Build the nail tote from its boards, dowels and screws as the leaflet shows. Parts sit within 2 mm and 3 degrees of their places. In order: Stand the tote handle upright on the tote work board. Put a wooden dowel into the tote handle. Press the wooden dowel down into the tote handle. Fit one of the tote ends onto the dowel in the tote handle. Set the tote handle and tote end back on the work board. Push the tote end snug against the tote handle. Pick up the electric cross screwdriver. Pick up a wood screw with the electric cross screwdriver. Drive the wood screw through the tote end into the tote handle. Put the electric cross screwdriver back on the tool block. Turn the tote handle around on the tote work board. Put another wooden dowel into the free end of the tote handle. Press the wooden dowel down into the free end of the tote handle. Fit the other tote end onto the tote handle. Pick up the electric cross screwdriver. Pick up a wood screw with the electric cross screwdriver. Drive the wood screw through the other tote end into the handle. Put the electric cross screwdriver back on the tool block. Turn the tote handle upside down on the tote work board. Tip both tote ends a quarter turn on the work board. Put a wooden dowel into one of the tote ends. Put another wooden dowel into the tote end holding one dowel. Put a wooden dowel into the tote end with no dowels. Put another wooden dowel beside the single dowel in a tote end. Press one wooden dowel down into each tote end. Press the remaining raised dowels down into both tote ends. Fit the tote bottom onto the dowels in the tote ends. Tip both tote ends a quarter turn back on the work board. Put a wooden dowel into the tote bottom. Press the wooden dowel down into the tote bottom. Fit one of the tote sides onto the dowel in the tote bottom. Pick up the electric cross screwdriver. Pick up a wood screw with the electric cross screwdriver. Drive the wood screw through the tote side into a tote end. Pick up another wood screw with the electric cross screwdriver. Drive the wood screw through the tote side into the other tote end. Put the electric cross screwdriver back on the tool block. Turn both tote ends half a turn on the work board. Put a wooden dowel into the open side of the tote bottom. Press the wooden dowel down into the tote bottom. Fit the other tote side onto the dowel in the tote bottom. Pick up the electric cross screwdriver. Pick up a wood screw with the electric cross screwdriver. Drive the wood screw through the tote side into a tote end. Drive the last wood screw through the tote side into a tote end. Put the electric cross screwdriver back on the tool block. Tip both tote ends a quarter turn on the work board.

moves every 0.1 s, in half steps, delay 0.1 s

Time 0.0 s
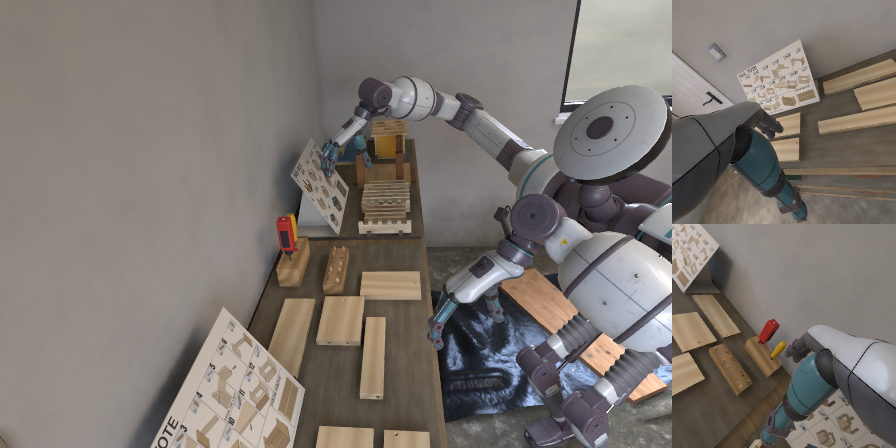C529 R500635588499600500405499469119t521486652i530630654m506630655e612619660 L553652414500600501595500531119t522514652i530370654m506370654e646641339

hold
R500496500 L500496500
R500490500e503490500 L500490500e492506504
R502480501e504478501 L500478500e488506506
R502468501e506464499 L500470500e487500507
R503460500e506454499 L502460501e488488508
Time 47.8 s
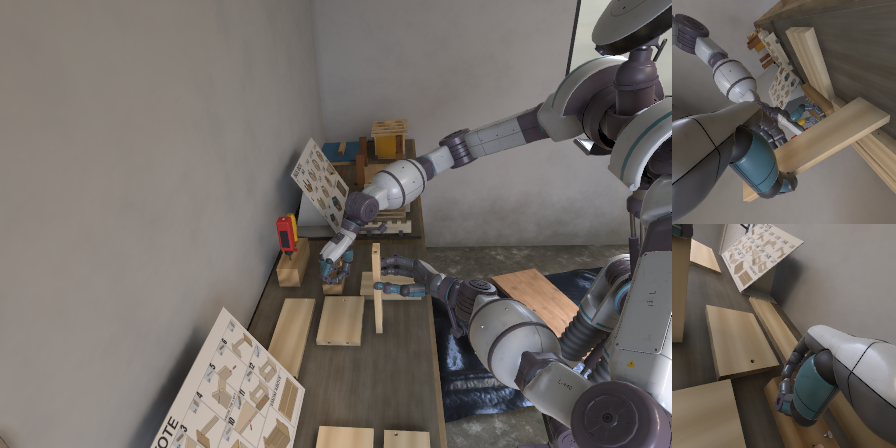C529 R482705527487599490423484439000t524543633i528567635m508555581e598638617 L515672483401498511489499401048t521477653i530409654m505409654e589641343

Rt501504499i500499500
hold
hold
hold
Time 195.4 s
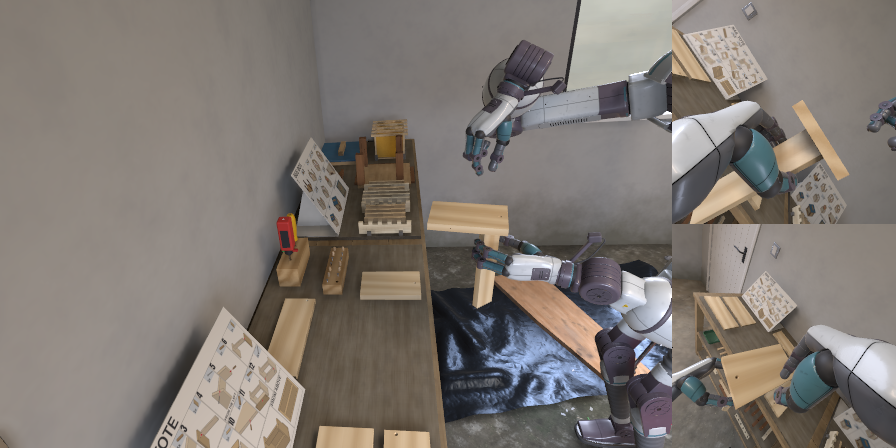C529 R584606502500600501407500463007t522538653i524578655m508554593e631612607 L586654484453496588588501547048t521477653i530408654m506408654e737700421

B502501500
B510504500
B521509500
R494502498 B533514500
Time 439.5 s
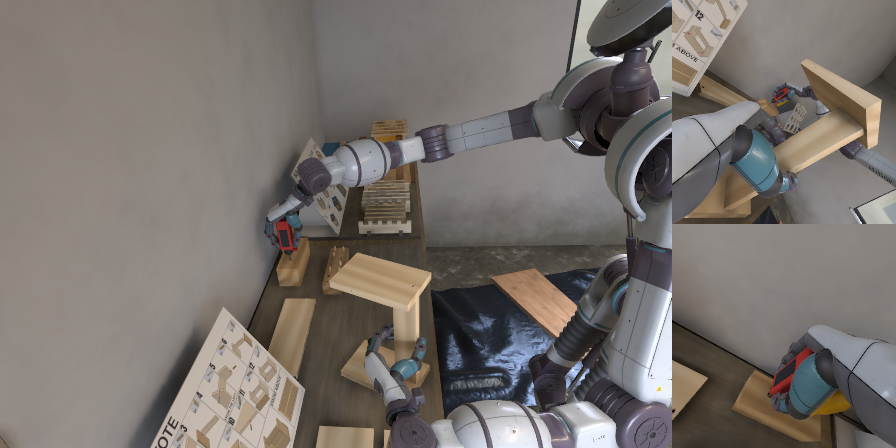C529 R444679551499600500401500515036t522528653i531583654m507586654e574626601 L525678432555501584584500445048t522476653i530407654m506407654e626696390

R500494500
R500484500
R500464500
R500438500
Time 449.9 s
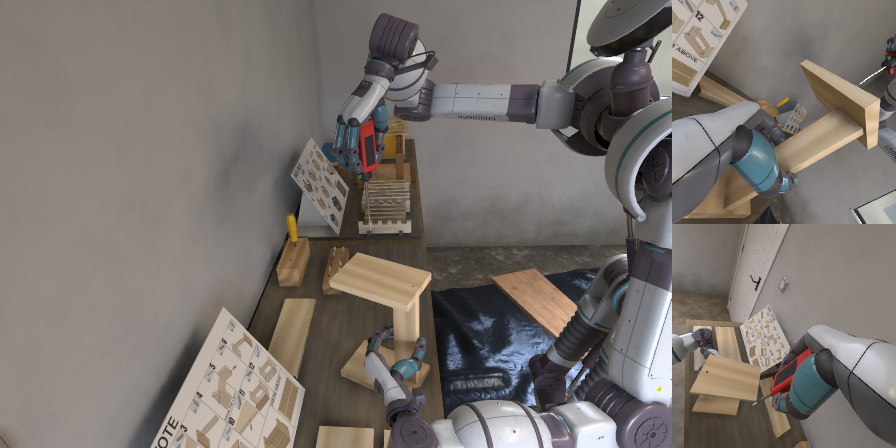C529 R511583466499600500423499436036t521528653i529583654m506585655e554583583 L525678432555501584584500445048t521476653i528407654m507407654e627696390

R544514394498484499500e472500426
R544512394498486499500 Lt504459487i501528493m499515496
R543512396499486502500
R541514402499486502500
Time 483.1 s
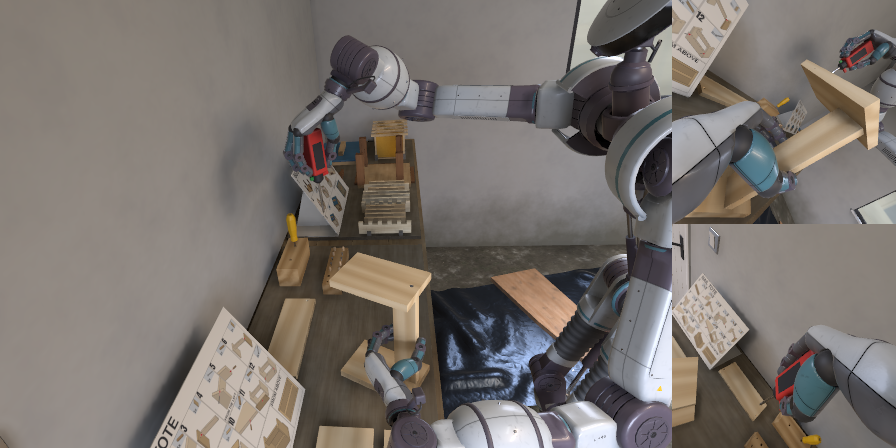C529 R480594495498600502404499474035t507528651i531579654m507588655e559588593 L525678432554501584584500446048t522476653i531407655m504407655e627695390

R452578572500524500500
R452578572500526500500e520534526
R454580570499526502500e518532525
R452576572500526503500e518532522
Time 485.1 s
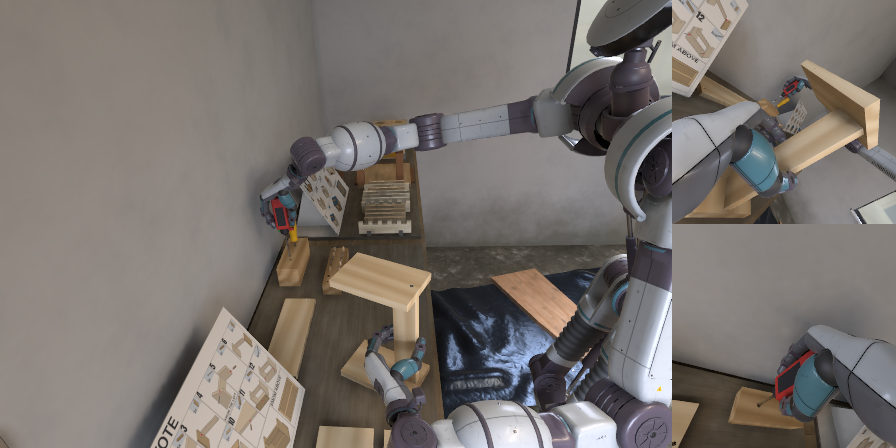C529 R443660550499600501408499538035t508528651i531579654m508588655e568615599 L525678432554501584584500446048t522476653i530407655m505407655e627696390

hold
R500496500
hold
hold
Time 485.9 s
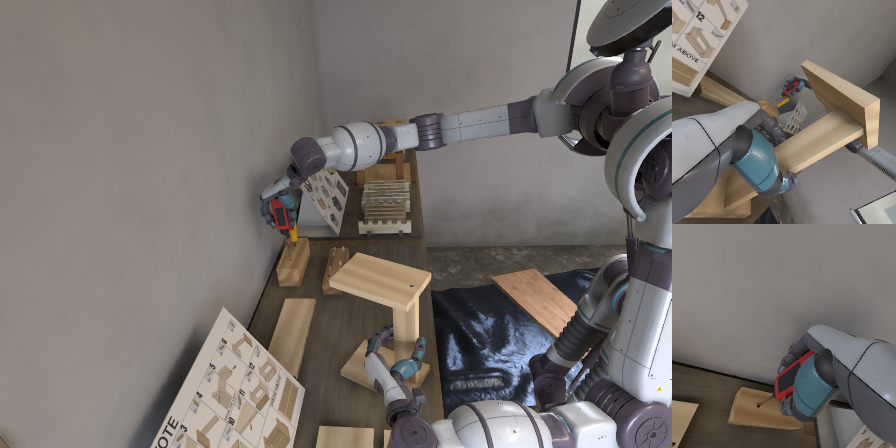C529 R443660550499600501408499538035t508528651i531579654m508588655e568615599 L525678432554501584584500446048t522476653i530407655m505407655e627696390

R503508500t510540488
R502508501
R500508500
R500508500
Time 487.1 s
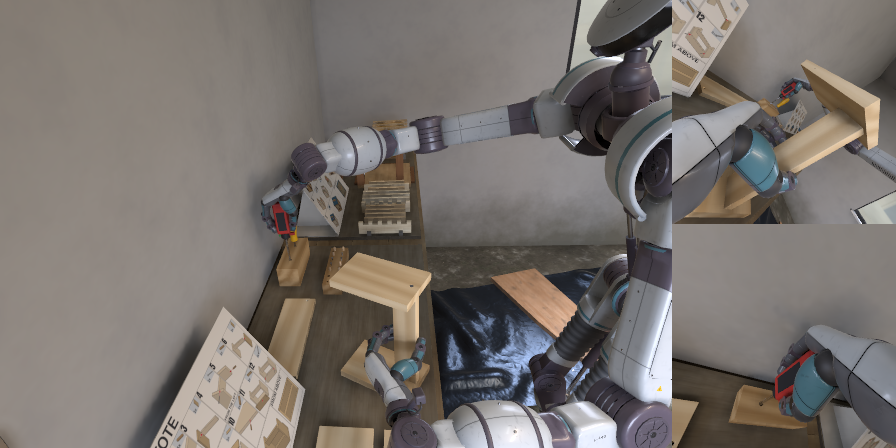C529 R443664550499600501408499538035t509528651i531579654m508588655e568617599 L525678432554501584584500446048t522476653i530407655m505407655e627696390

hold
hold
R503494500
R503488500
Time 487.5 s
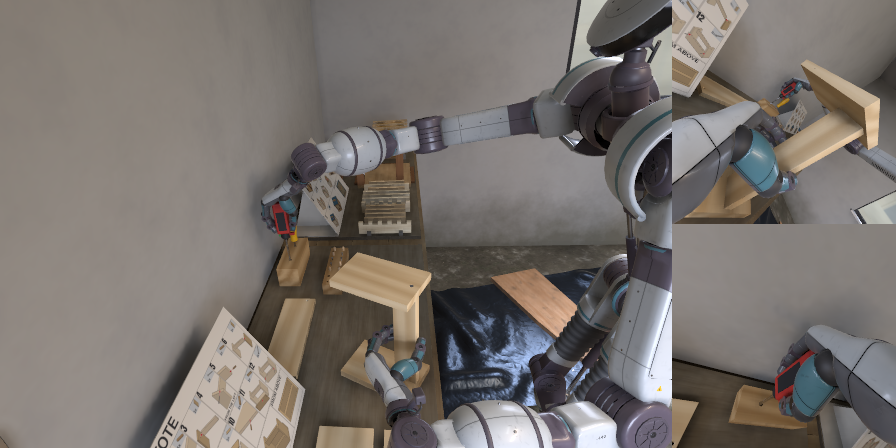C529 R443664551499600501408499538035t509528651i531579654m508588655e568617599 L525678432554501584584500446048t522476653i530407655m505407655e627696390

R501480498
R501474498
R501476498 Li499528492m502516495
R502482501
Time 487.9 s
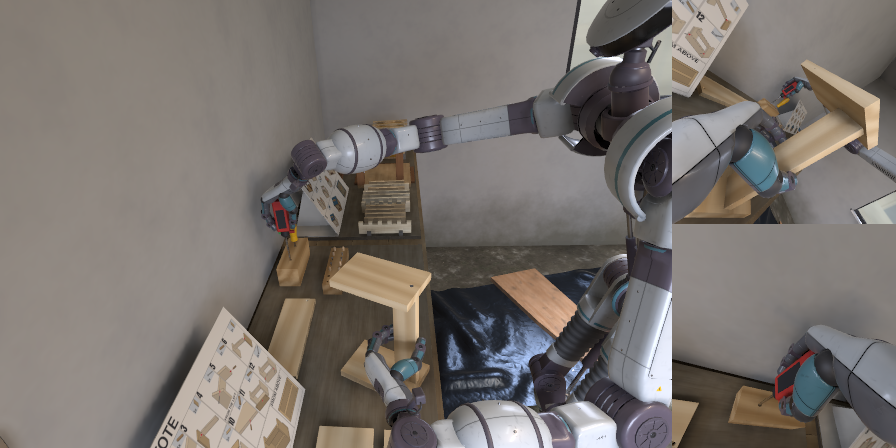C529 R444661550499600501408499538035t509528651i531579654m508588655e568616599 L525678432554501584584500446048t522476653i530407655m505407655e627696390

R502490501
hold
hold
hold
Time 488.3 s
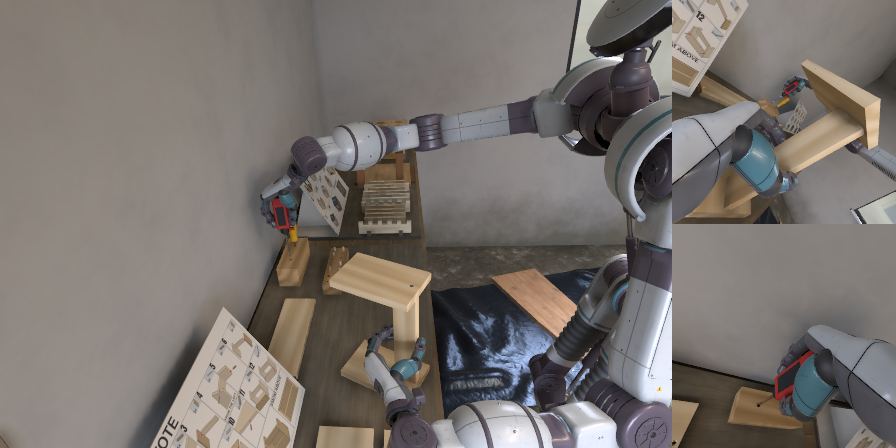C529 R444659550499600501408499538035t509528651i531579654m508588655e568615600 L525678432554501584584500446048t522476653i530407655m506407655e627696390

hold
R501496498
R501494498
hold
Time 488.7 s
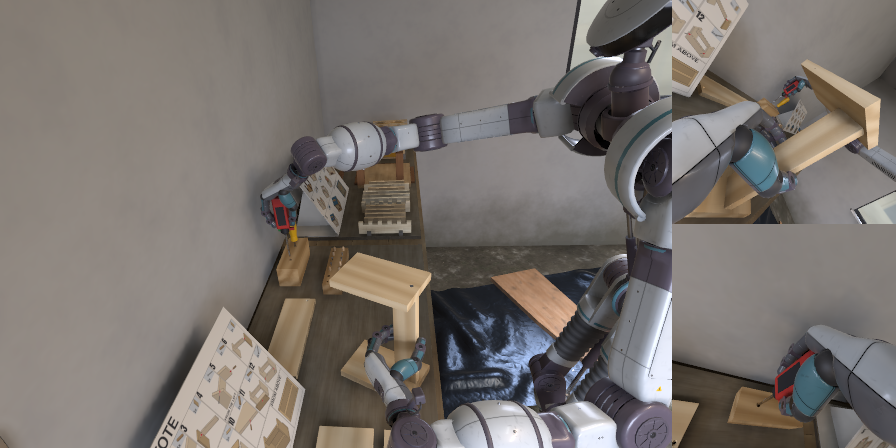C529 R444659550499600501408499538035t509528651i531579654m508588655e568615600 L525678432554501584584500446048t522476653i530407655m506407655e627696390

hold
hold
hold
R500500500
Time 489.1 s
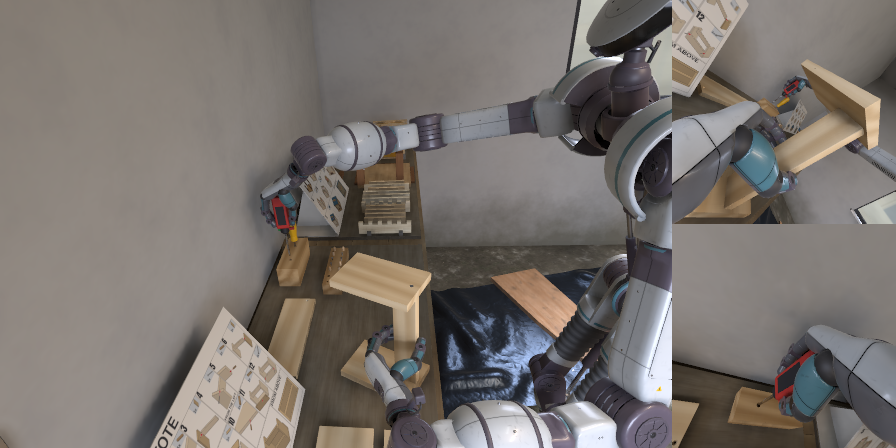C529 R444659550499600501408499538035t509528651i531579654m508588655e568615600 L525678432554501584584500446048t522476653i530407655m506407655e627696390

R498504499
R497508500
R497510500
R500510500
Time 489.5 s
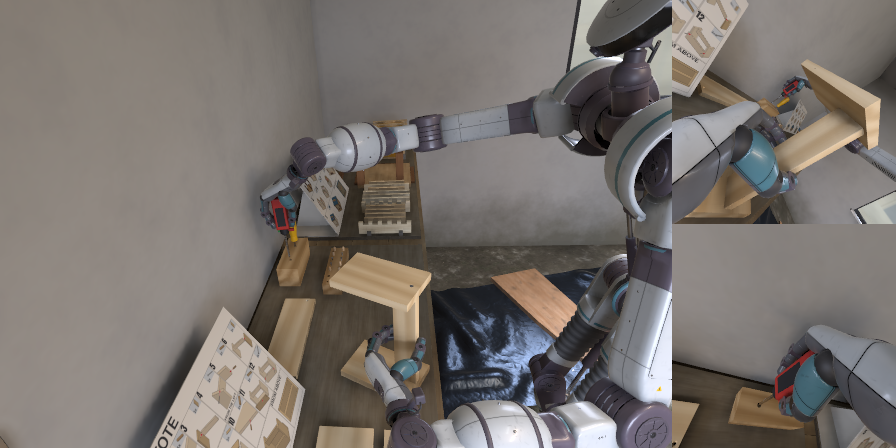C529 R443660550499600501408499538035t509528651i531579654m508588655e568616599 L525678432554501584584500446048t522476653i530407655m506407655e627696390

R501510498
R501510498
R500510500
R500508500
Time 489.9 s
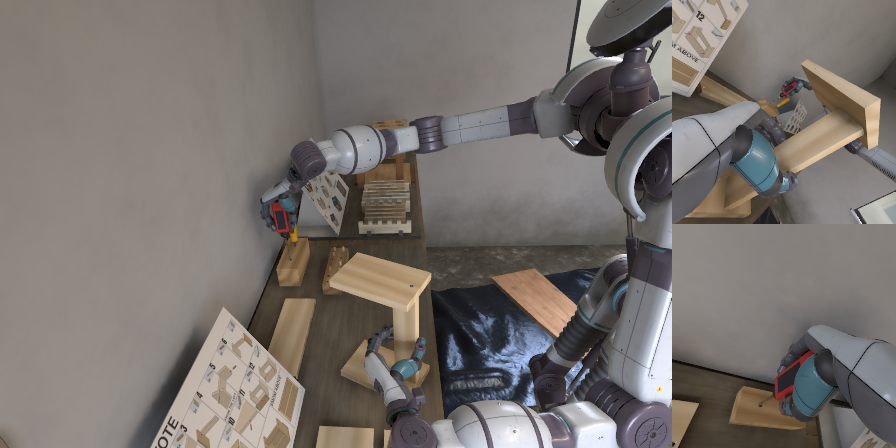C529 R443663550499600501408499538035t509528651i531579654m508588655e568617599 L525678432554501584584500446048t522476653i530407655m506407655e627696390

R500506500
R501498498
hold
R500498500
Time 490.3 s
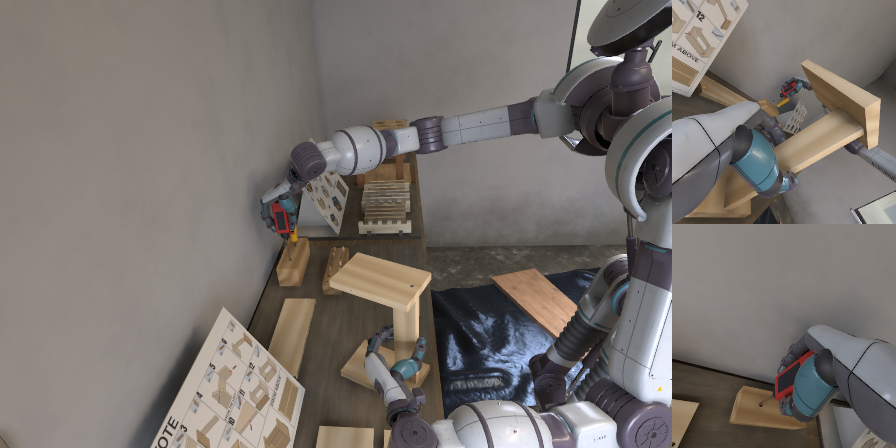C529 R443663550499600501408499538035t509528651i531579654m508588655e568617598 L525678432554501584584500446048t522476653i530407655m506407655e627696390

hold
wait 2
R500494500
R500490500
R500484500
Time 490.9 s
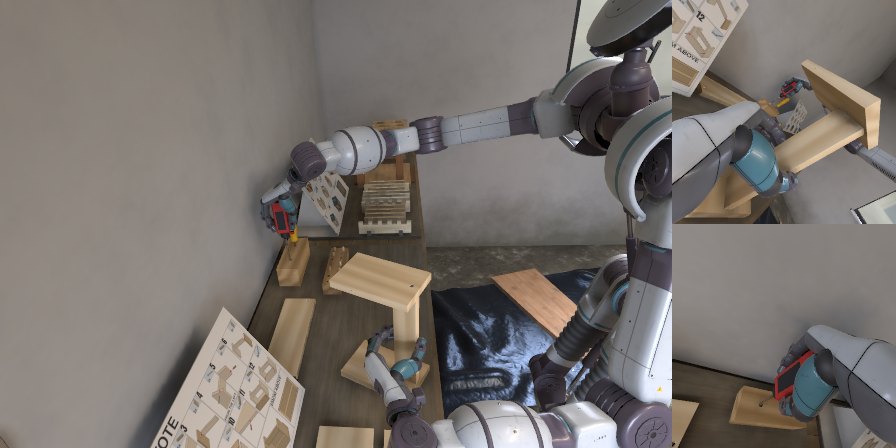C529 R443663550499600501408499538035t509528651i531579654m508588655e568617599 L525678432554501584584500446048t522476653i530407655m506407655e627696390

R501480498
R501480498
R500486500
R502492501
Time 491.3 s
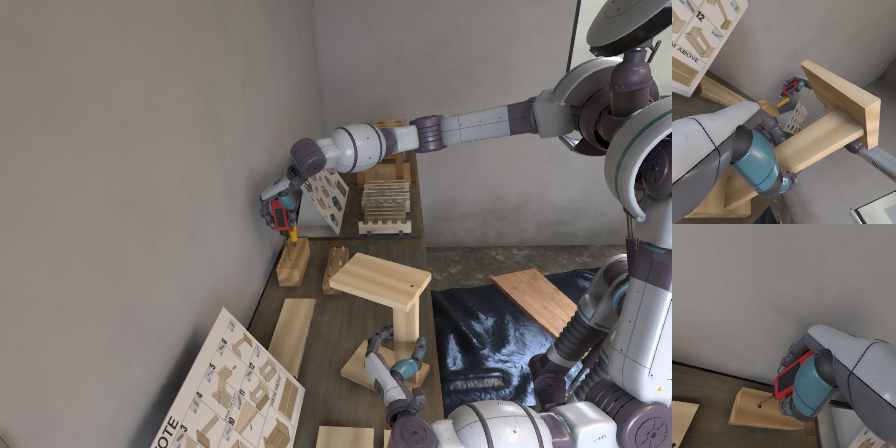C529 R443660550499600501408499538035t509528651i531579654m508588655e568616599 L525678432554501584584500446048t522476653i530407655m506407655e627696390

hold
hold
hold
hold
R503502500
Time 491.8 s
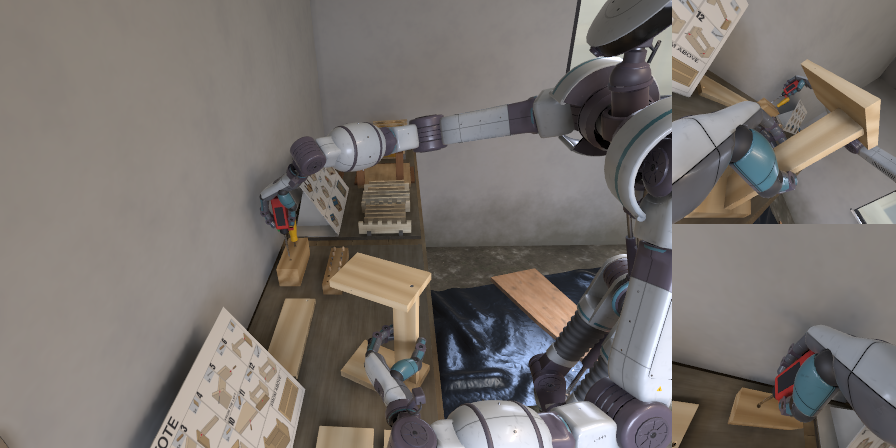C529 R443659550499600501408499538035t509528651i531579654m508588655e568616599 L525678432554501584584500446048t522476653i530407655m506407655e627696390

R503504500
R506506499 Lt505459487i499528493
R506506499
R506508499
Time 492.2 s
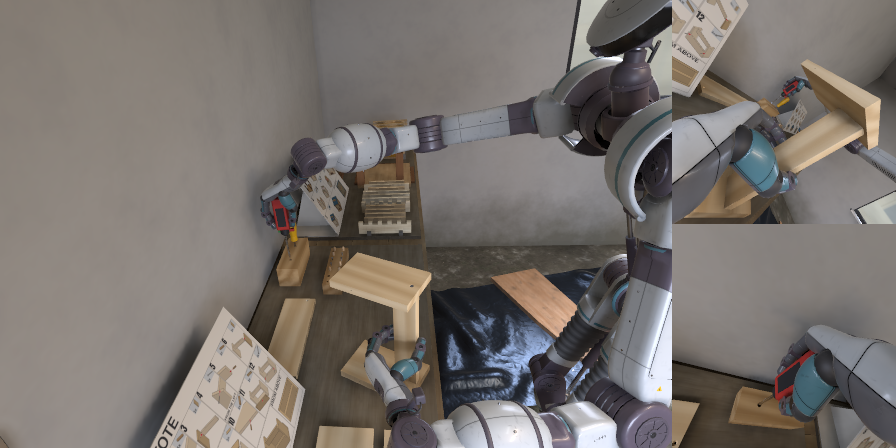C529 R444661550499600501408499538035t509528651i531579654m508588655e568616599 L525678432554501584584500446048t522476653i530408655m506407655e627696390

R503508500
R502508501
R500508500
R500508500
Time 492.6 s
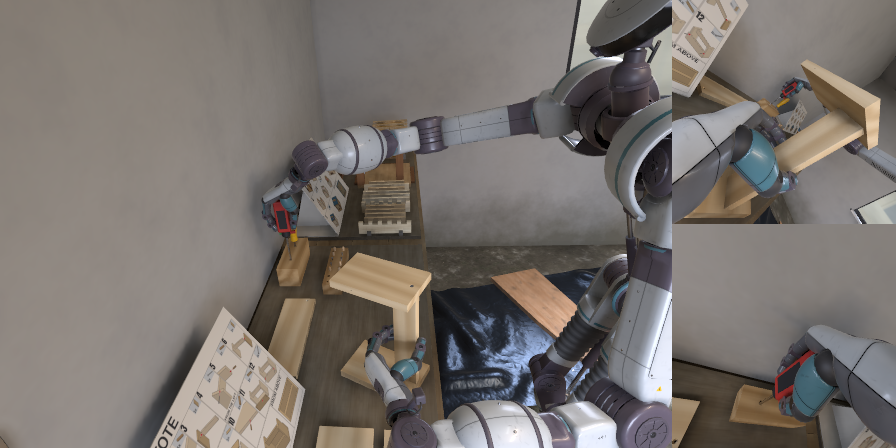C529 R444663550499600501408499538035t509528651i531579654m508588655e569618599 L525678432554501584584500446048t522476653i530407655m506407655e627696390

R501506498
R502498501
hold
R500498500
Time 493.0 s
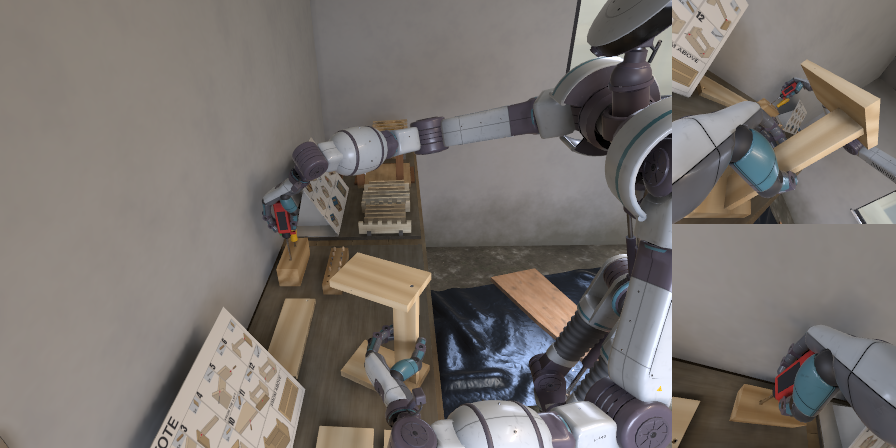C529 R444663550499600501408499538035t509528651i531579654m508588655e569618599 L525678432554501584584500446048t522476653i530407655m506407655e627696390

hold
hold
hold
R500494500
R500490500
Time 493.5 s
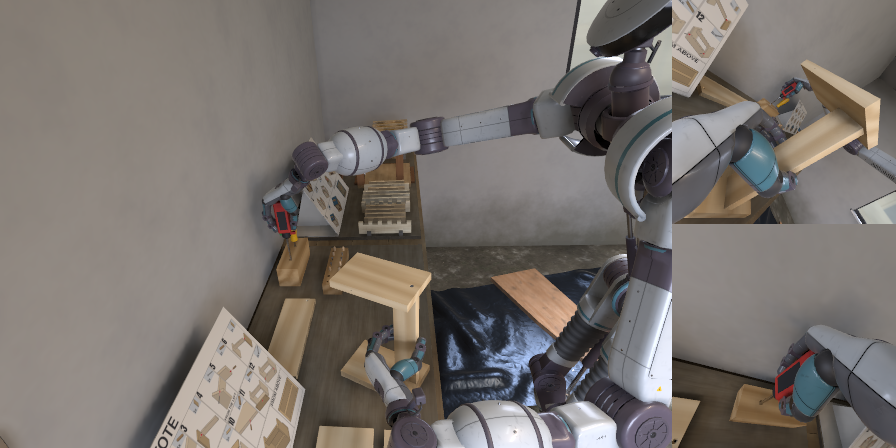C529 R444663550499600501408499538035t509528651i531579654m508588655e569618599 L525678432554501584584500446048t522476653i530407655m506407655e627696390

R500482500
R500478500
R500480500
R500486500
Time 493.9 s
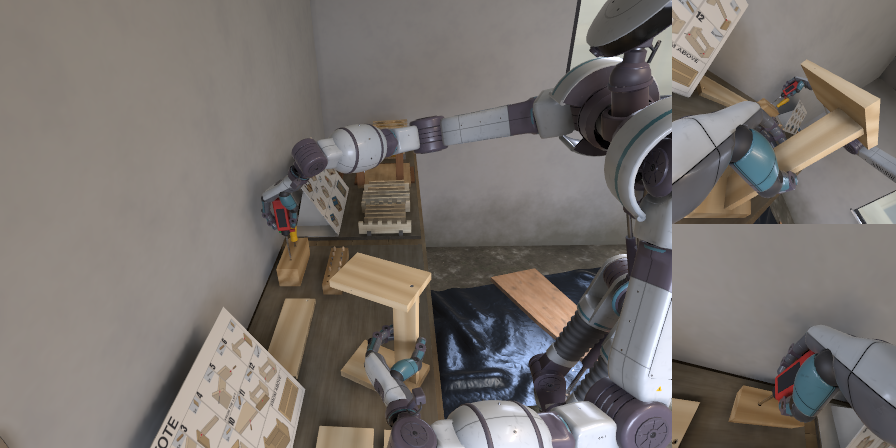C529 R444660550499600501408499538035t509528651i531579654m508588655e568617599 L525678432554501584584500446048t522476653i530407655m506407655e627696390

hold
hold
hold
hold
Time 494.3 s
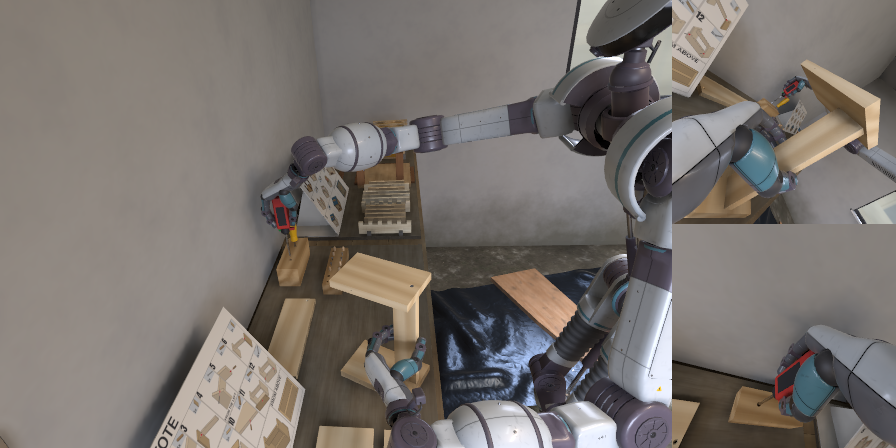C529 R444659550499600501408499538035t509528651i531579654m508588655e568617599 L525678432554501584584500446048t522476653i530407655m506407655e627696390

hold
R502502501
R500504503
R499508504
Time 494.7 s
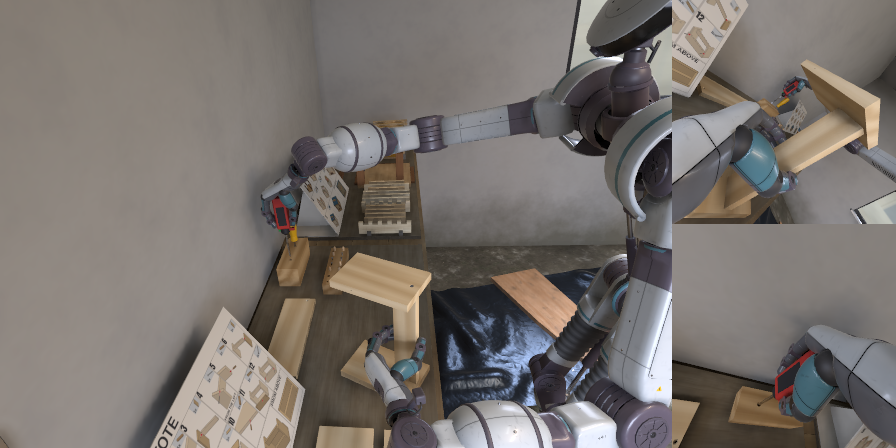C529 R444660550499600501408499538035t509528651i531579654m508588655e568617599 L525678432554501584584500446048t522476653i530407655m506407655e627696390

R496508505
R499510502
R499510502
R502510501
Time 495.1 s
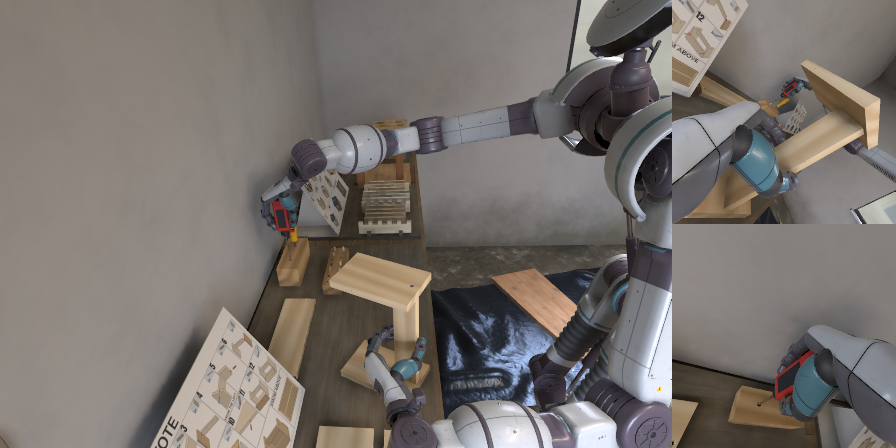C529 R444662551499600501408499538035t509528651i531579654m508588655e568618599 L525678432554501584584500446048t522476653i530407655m506407655e627696390

R502510501
R502508501
R500506500
hold
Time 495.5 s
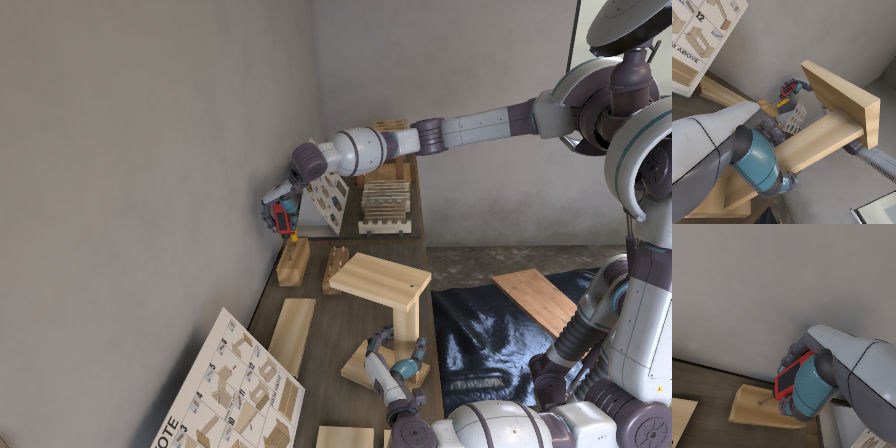C529 R444664551499600501408499538035t509528651i531579654m508588655e569619599 L525678432554501584584500446048t522476653i530407655m506407655e627696390

R501500498
hold
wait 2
R500504500
R500514500
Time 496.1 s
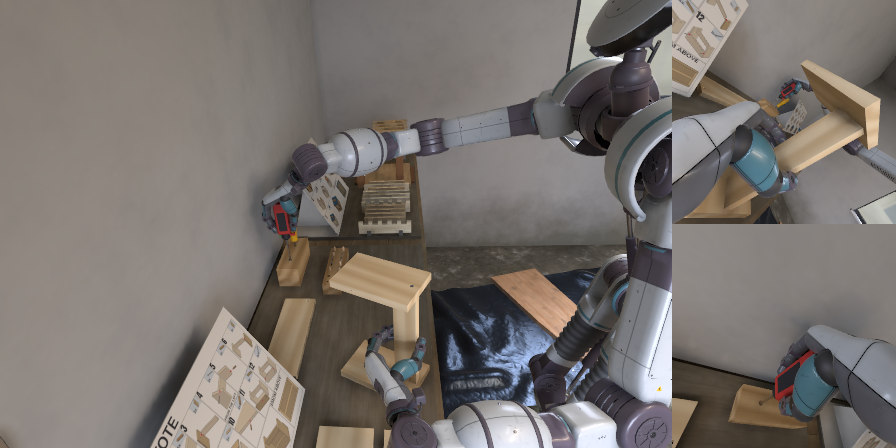C529 R444665551499600501408499538035t509528651i531579654m508588655e569619599 L525678432554501584584500446048t522476653i530407655m506407655e627696390

R500528500
R501538498
R503544500e504514498
R501542498e504514498
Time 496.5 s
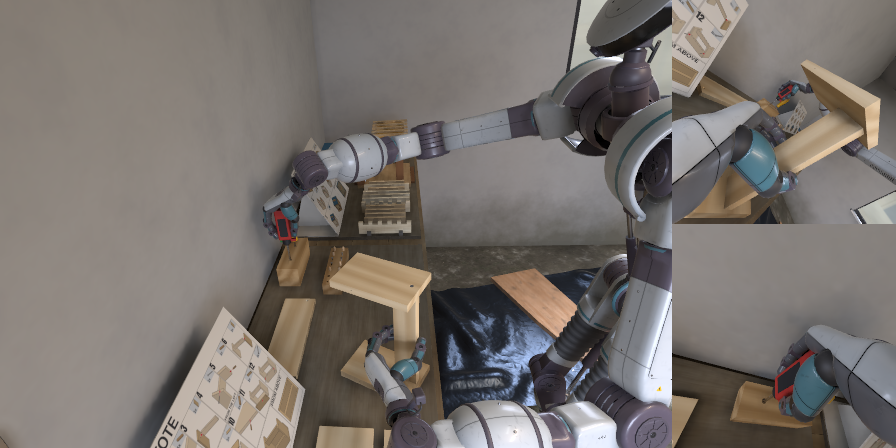C529 R444671551499600501408499538035t509528651i531579654m508588655e569622598 L525678432554501584584500446048t522476653i530407655m506407655e627696390

R502532501e504512498
R502524501e503510497
R502512501e503504500
Rt507541487i498477491m500483494e502502501
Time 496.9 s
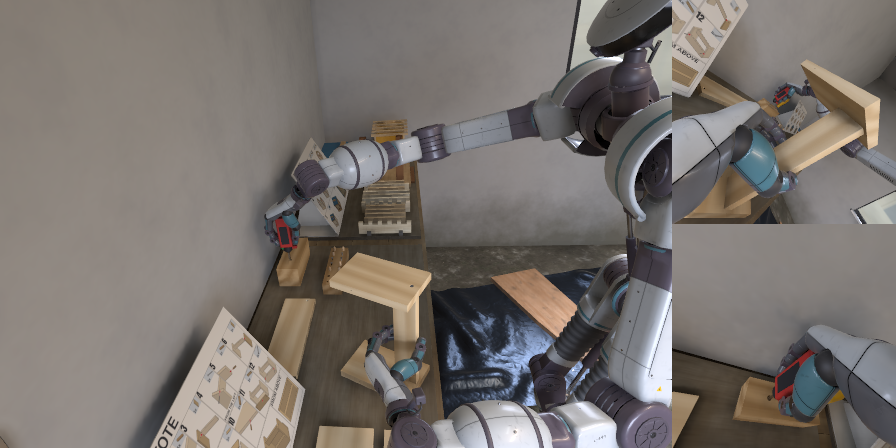C529 R444677551499600501408499538035t509528652i531579654m508588655e570624598 L525678432554501584584500446048t522476653i530407655m506407655e627696390

hold
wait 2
R500498500
hold
hold
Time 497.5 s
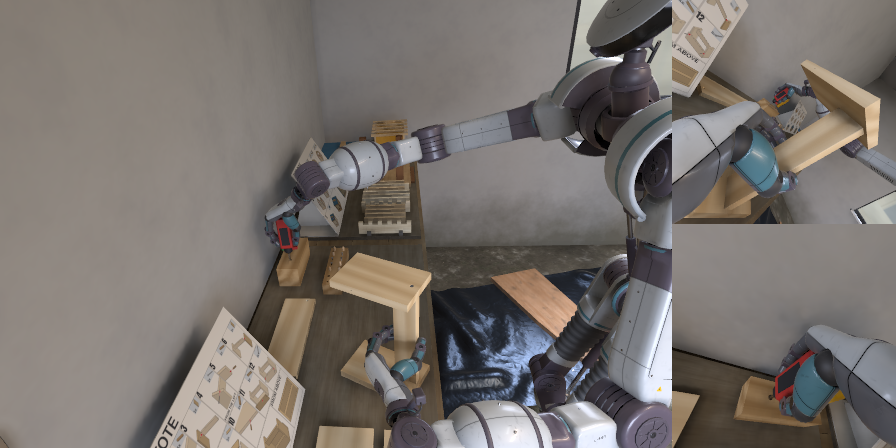C529 R444678550499600502408498538035t508528651i530579654m508588655e570624597 L525678432554501584584500446048t522476653i530407655m506407655e627696390

hold
hold
Lt503459487m500516495
hold
hold
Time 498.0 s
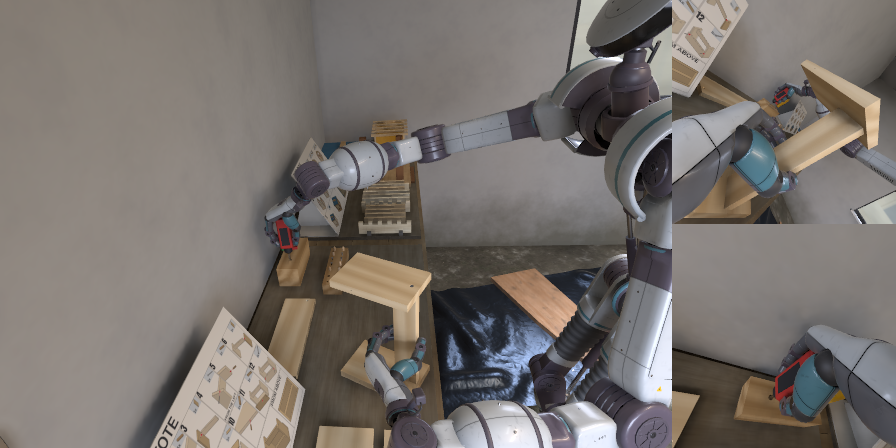C529 R444678550499600501408498538035t508528651i530579654m508588655e570624597 L525678432554501584584500446048t522476653i530407655m506407655e627696390

R500500500t506529493i499484494m500488496
Rt501509499i500495499m500496499
Rt500499500i500501500m500501500
hold
Ri500501500m500501500
Rt500500499i500501500m500501500
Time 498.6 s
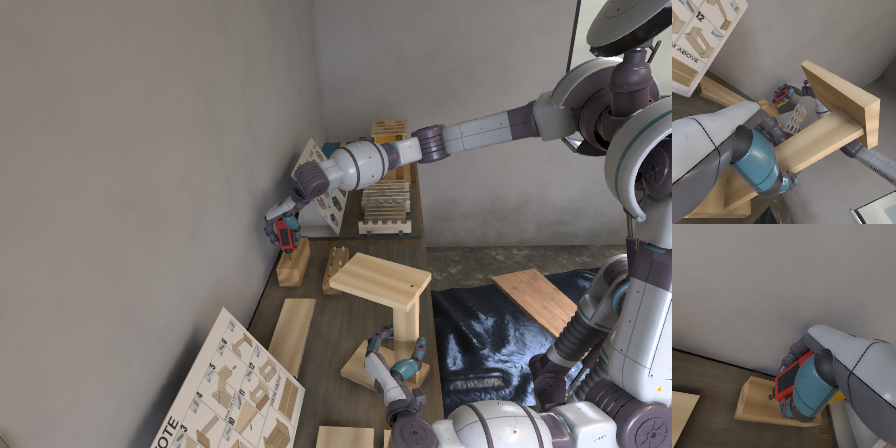C529 R444678550499600501408499538039t508525652i530581654m508589655e570625597 L525678432554501584584500446048t522476653i530407655m506407655e627696390

Rt500498500i500503500m500503500
Rt505495501i500510500m499507500
Rt510493501i500514500m498509499
Rt510492501i500514500m498510499
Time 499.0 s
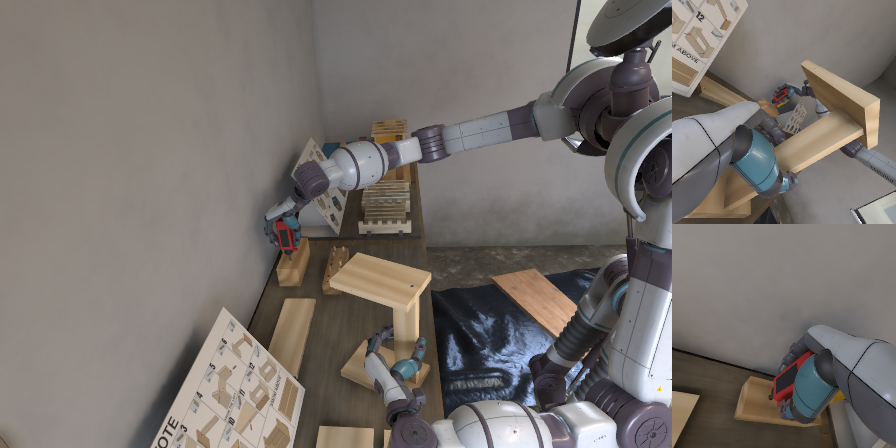C529 R444678550499600501408499538045t509523652i530584654m508592655e570624597 L525678432554501584584500446048t522476653i530407655m506407655e627696390

Rt508492501i500513501m499510500
Rt504491500i500511500m499511500
Rt503491500i500510500m499510500
Rt501494500m499505500
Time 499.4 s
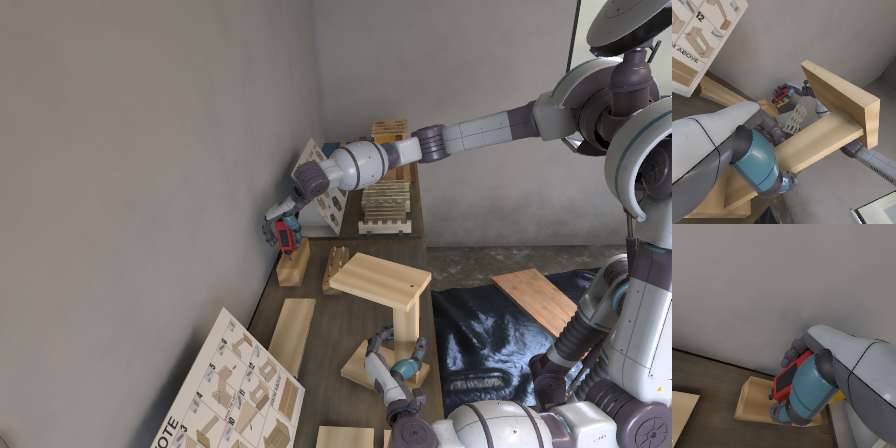C529 R444678550499600501408499538070t520513653i530602655m506605655e570624597 L525678432554501584584500446048t522476653i530407655m506407655e627696390

Rm500501500
Rm500498500
R500496500
R500482503t501500500 L500492500
